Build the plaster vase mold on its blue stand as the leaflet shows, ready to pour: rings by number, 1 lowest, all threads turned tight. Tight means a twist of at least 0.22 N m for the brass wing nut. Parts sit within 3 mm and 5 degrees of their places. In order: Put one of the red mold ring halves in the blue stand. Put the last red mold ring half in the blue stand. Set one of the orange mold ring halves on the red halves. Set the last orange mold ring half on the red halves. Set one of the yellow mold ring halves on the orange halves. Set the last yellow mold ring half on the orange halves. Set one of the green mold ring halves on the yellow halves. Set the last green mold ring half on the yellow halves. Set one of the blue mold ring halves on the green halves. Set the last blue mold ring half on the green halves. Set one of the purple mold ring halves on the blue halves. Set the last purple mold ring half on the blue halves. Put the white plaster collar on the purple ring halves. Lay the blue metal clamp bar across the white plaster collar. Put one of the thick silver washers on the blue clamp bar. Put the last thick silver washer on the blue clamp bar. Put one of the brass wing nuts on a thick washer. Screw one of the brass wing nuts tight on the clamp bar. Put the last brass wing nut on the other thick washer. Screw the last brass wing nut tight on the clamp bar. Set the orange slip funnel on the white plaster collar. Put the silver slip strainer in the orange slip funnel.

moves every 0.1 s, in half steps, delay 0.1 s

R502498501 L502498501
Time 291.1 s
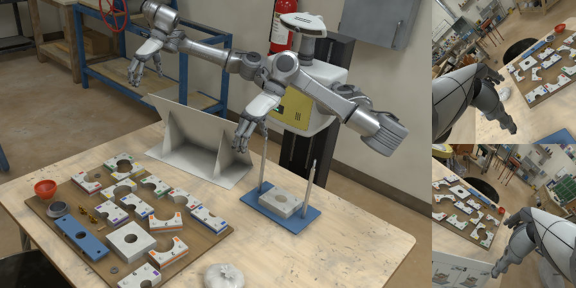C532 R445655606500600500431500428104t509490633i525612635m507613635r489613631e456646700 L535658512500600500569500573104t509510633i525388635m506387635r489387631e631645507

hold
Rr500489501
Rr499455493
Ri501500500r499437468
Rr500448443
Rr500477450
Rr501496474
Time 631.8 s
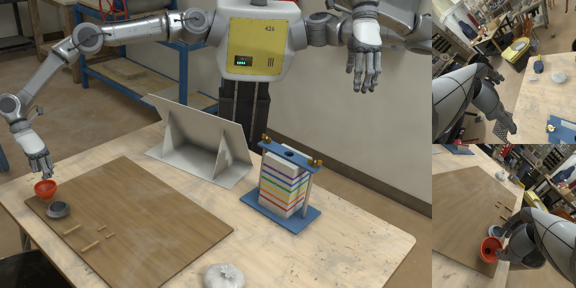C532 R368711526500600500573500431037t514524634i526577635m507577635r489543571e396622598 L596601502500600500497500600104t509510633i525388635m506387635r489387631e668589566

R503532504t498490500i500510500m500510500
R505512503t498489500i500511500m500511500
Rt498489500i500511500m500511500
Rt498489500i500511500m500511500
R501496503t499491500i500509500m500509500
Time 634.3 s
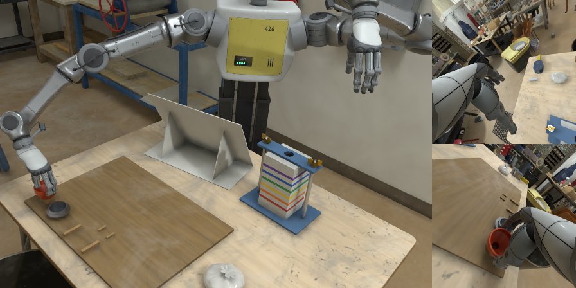C532 R367723526500600500573500431066t512509634i526591636m507591635r489543571e400633595 L596601502500600500497500600104t509510633i525388635m506387635r489387631e668589566

Rt501519499i499492500m500493499
Rt501518498i499490499m500491498r500500497
Rt501518498r500500497
Rt501517498r500500497
Rt501518498r500500497
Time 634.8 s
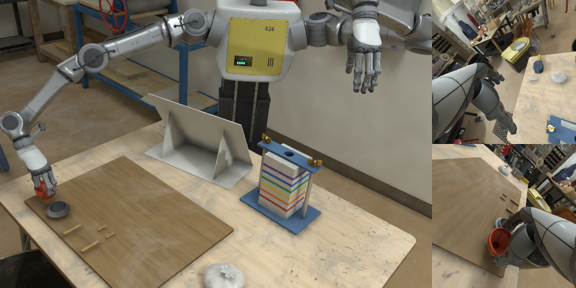C532 R367723526500600500573500431064t512511634i525591635m507590635r489544566e400633595 L596601502500600500497500600104t509510633i525388635m506387635r489387631e668589566

Rt501518498r500501497
Rt501518498m500492499r500501497
Rt501518498
Rt501518498r500501498
R503494504t500518499
Rt500518499r500501499
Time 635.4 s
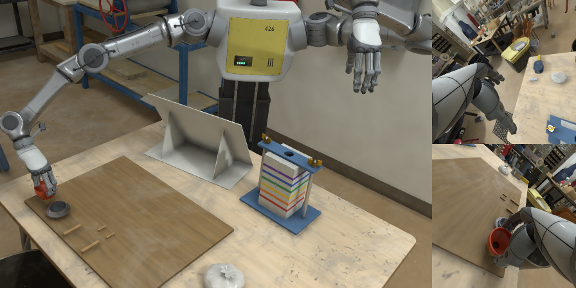C532 R367723526500600500573500431064t512511634i525590635m507590635r489545561e400633595 L596601502500600500497500600104t509510633i525388635m506387635r489387631e668589566

Rt500518499r500501499
Rt500518498i500491500
Rt500518498
R503486504t500518498
R507454503t500518498
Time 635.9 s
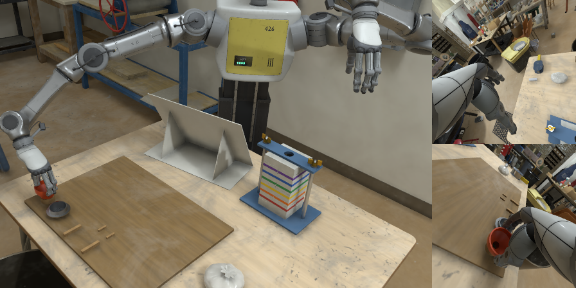C532 R367723526500600500573500431064t512511634i526591636m507590635r489546560e399631595 L596601502500600500497500600104t509510633i525388635m506387635r489387631e668589566

R522426504500496500500t500518498
R561420507500490500500t500518498
R600432508500482500500t500518498
R623446507501478498500t500518498e492420521
R627458507499474497500t500518498e498440514
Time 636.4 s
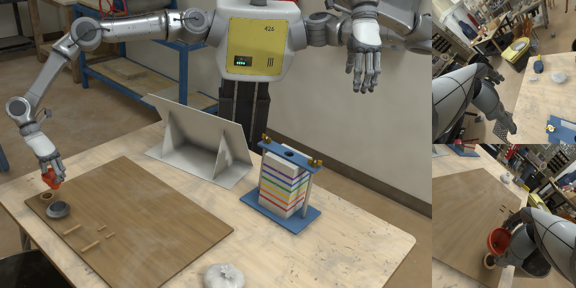C532 R382707527499600500578501438064t512511634i526591636m507591635r489546560e394607604 L596601502500600500497500600104t509510633i525388635m506387635r489387631e668589566

R627464507499472497500t500518498
R629466508501470498500t500518498
R629466508502468496500t500518498
R629466508502466496500t500518498
R631466509501464498500t500518498
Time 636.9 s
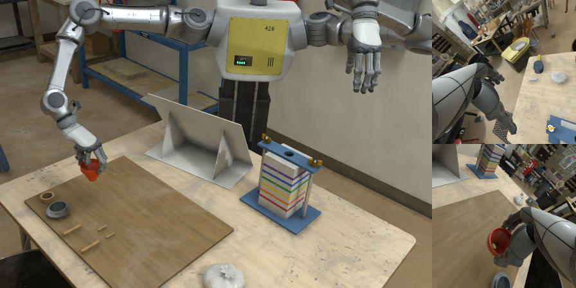C532 R415699528499600500592501460064t512511634i526591636m507591635r489546560e394598605 L596601502500600500497500600104t509510633i525388635m506387635r489387631e668589566

R632464507501462498500t500518498
R630464506501462498500t500518498e518492453
R629466508501460498500t500518498e521494446
R629466508501460498500t500518498e527494438
R629466508501460498500t500518498
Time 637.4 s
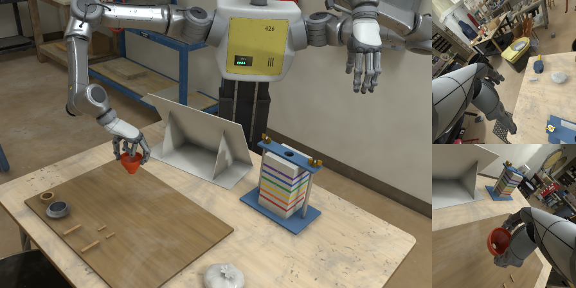C532 R448690530499600499600501494064t512511634i526591636m507591635r489546560e398594595 L596601502500600500497500600104t509510633i525388635m506387635r489387631e667589566

R629466508503458499500t500518499
R629464508503458499500t500518499
R629464508501460498500t500518498
R629466508501460498500t500518498
R627466507501460498500t500518498i498491499
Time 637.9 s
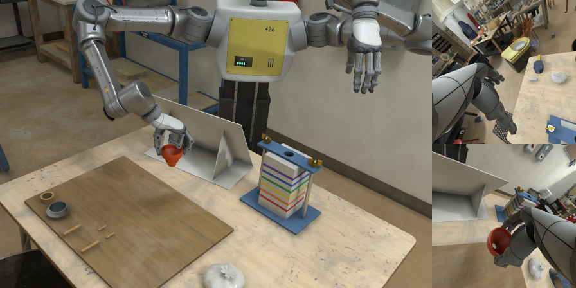C532 R481682531500600500595500530064t512511634i526591636m507591635r489546560e409594575 L596601502500600500497500600104t509510633i525388635m506387635r489387631e667589566

R627466507500460500500t500518498
R627466507500462500500t500518498e589492411
R626466509500464500500t500518498e595492417
R626466509501464498500t500518498e604496421
R626468509501466498500t500518498e610498428
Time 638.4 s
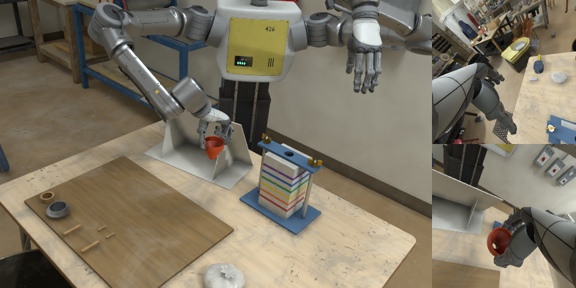C532 R514673533499600500579501561064t512511634i525591635m507590635r489546560e433591553 L596601502500600500497500600104t509510633i525388635m506387635r489387631e667589566

R625466508500468500500t500518498
R625466508498470499500t500518498
R625466508499472497500t500518498
R625468508499474497500t500518498
R625470508498476499500t500518498
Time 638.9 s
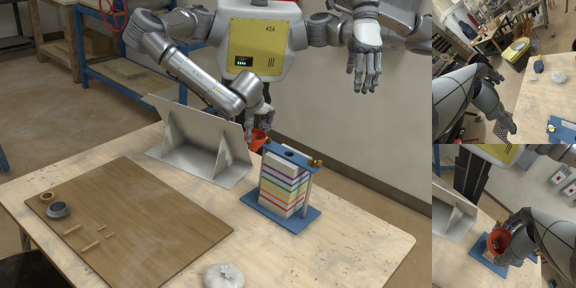C532 R548665534500600501558500581064t512511634i525591635m507590635r489546560e464590540 L596602502500600500497500600104t509510633i525388635m506387635r489387631e667589566

R616480508500480500500t500518498i500491500
R589498509498488499500t500518498
R555514506498494499500t500518498
R521512503t499518499
R502504501499500497500t499518499
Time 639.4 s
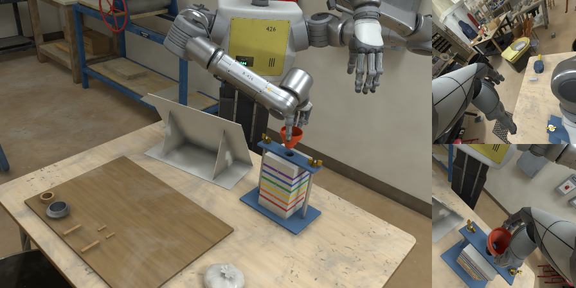C532 R572664535499600500547500588064t512511634i526591635m507591635r489546560e485593537 L597602502500600500497500600104t509510633i525388635m506387635r489387631e667589566

Rt499518498
Rt500518498
R498498504t500518498
Rt499518498
R496506503t499518498
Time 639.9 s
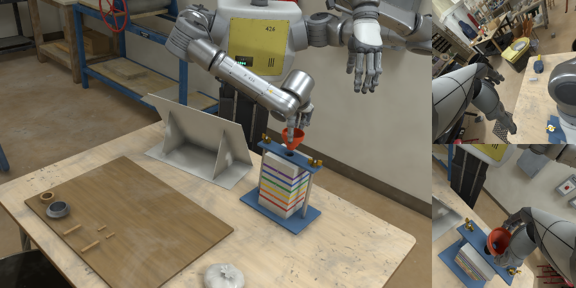C532 R572664535500600500547500588064t512511634i526591636m507591635r489546560e485593537 L597602502500600500497500600104t509510633i525388635m506387635r489387631e668589566

R496518500t499518498
R496530500t499518498
R497536501t499518498
R498534504t499518498
R498526504t499518498
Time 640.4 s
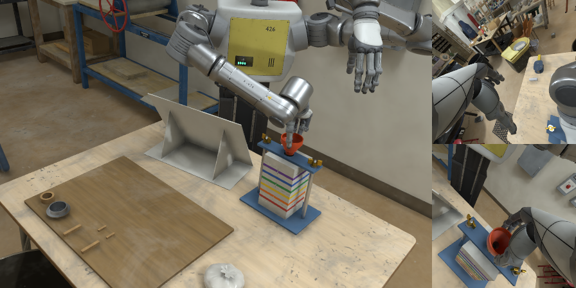C532 R571671535500600500547500588064t512511634i526591636m507591635r489546560e485597536 L596602502500600500497500600104t509510633i525388635m506387635r489387631e667589566

R498516504t499518498
Rt500518498
Rt500518498
Rt500518498
Rt500516499i499492500m500492499
R496498503t500507500i499496500m500497500
Rt500499500i500501500m500501500
hold
Ri500501500m500501500
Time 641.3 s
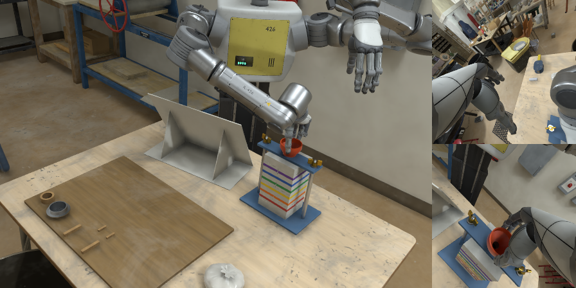C532 R571674535500600500547500588068t512509634i526592636m507592635r489546560e485599536 L597602502500600500497500600104t509510633i525388635m506387635r489387631e668589566

Rt500499500i500501500m500501500
Ri500502500m500502500
Rt499495500i500505500m500505500r500499502
Rt499493500i500507500m500507500r500499505
Rm500506500r500499506
R495498502i499503500r500499506
Rr500499505
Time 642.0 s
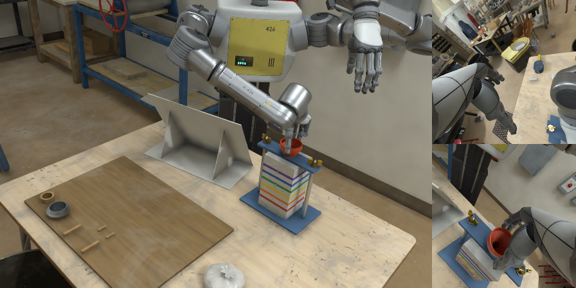C532 R571674535500600500547500588082t511502634i526600636m507600635r489545566e485599536 L597602502500600500497500600104t509510633i525388635m506387635r489387631e667589566

Rr500499504
R496498503r500499503
Rt500501500
R496496503
R487474500
R471450500500504500500m500499500
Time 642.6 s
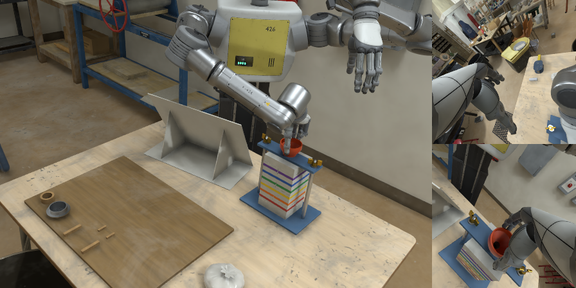C532 R571673535500600500547500588082t511502634i525600636m507600635r489543571e484598536 L597602502500600500497500600104t509510633i525388635m506387635r489387631e667589566

R434450495500514500500t501504500i500496500m500495500e431460509
R396470490500522500500
R374488485500528500500t501504500i500496500m500495500
R370498485502532501500t501504500i500496500m500496500
R372502486502536501500t500502500i500499500m500499500
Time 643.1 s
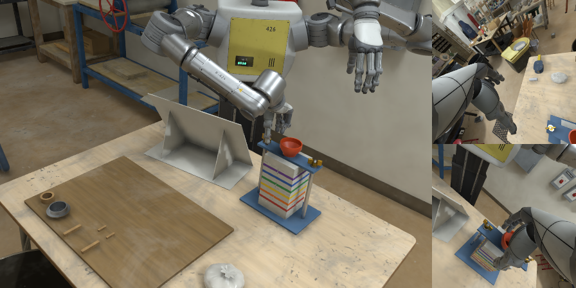C532 R548665532500600499562500579073t511506634i525596636m507595635r489543571e457590542 L596601502500600500497500600104t509510633i525388635m506387635r489387631e667589566

R374504485502540501500t500508500i500497500m500496500r500500499
R376508485500542500500t500501500i500498500m500499500r500500501
R375516487500544500500t500505500i500497500m500497500r500501500
R378520486502544501500t500498500i500499500m500501500r500500501
R380524487502546501500
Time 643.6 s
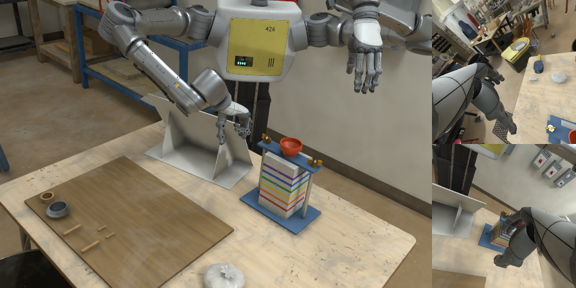C532 R515668528501600500587500550064t512512634i525592636m507591635r489544571e426589559 L596601502500600500497500600104t509510633i525388635m506387635r489387631e668589566

R383530486500548500500i500501500e424504572
R387534486499548502500
R389536487499548502500
R391538488500550500500
R391542488500550500500
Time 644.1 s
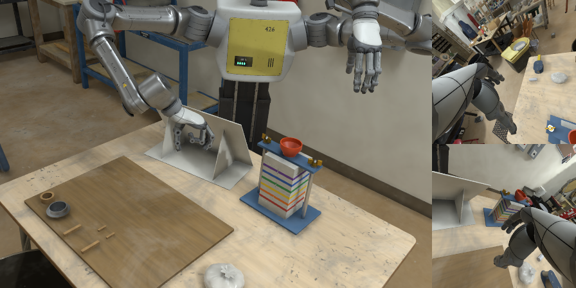C532 R485676524500600500600500508067t512510634i525593636m507592635r489543572e407591579 L596601502500600500497500600104t509510633i525388635m506387635r489387631e667589566

R391544488499550502500
R391542488499550502500
R392542489499550502500
R393542487499550502500
R391542486499548502500
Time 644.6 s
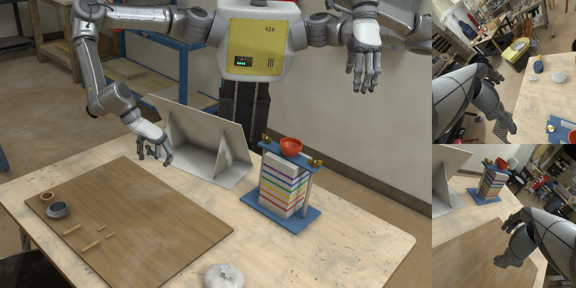C532 R456688520500600501593500463067t512510634i525593636m507592635r489543572e398595594 L596601502500600500497500600104t509510633i525388635m506387635r489387631e667589566

R391542486497548501500
R389542487497548501500
R389542487499546502500
R387544486499544502500
R390544485497542501500
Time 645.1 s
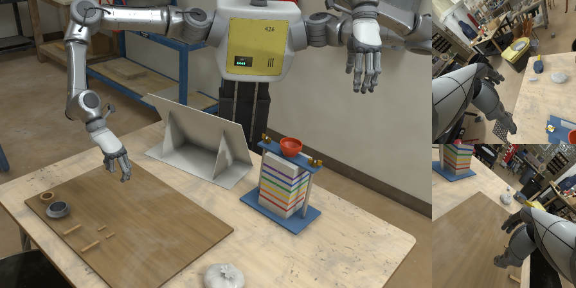C532 R426700517500600501569501427067t512510634i525593636m507592635r489543572e395600602 L596601502500600500497500600104t509510633i525388635m506387635r489387631e667589566

R388546484497542501500
R390546485499538502500
R389546487499536502500
R394550485499532502500
R399554485496526503500
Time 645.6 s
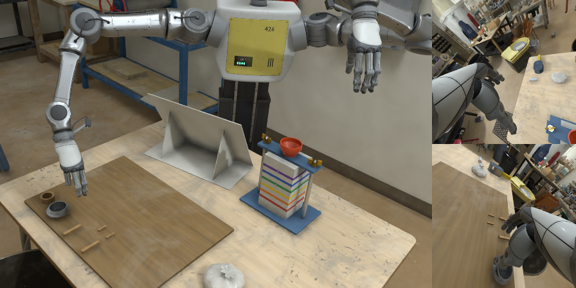C532 R395712513501600501539501408067t512510634i525593636m507592635r489543572e394612602 L596601502500600500497500600104t509510633i525388635m506387635r489387631e667589566

R428558488496518503500
R462558495
R488538497499504502500
hold
hold
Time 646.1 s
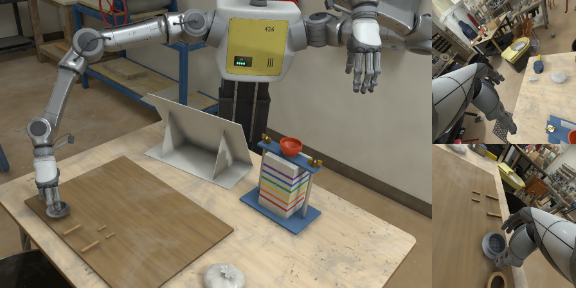C532 R381725511501600500528500404067t512509634i525593636m507592635r489543572e396624599 L596601502500600500497500600104t509510633i525388635m506387635r489387631e668589566

hold
R504498502
hold
R504498500
R507498499
